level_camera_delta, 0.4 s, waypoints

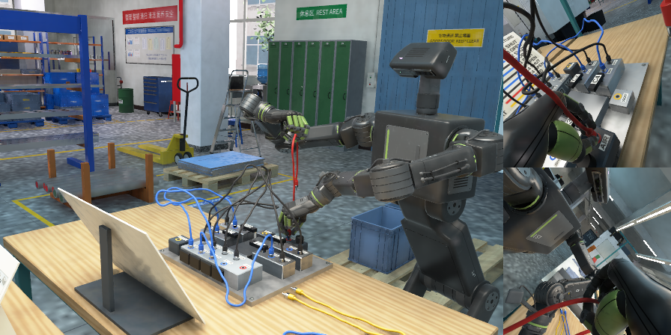R 160 241 1410, 37 79 -49, 72 -58 -39, 0, tips 16 40 106, 19 49 108, 7 45 63, -10 43 56, -22 42 51. L 137 527 1389, -13 97 20, 99 12 4, 6, tips 15 -35 124, 23 -57 125, 6 -56 125, -10 -43 56, -22 -42 51. Base. Camera 612, 1 23 97, 100 -3 0

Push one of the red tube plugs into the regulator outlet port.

R499499500500500500500t503506498i502494496m500499501r500500500l501500501 L501506500500500500494t501487495i498510496m499505497r500500499l501501501 B500500500
